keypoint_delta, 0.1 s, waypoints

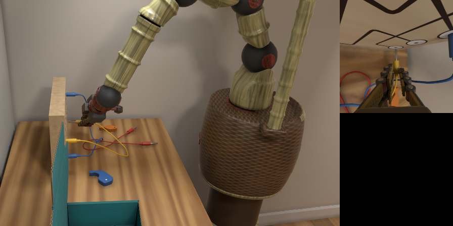R -270 658 1198, -42 69 60, -19 -71 68, 14. Camera 734, 5 44 90, 99 -10 0

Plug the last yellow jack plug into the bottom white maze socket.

R485499497497491509502510490
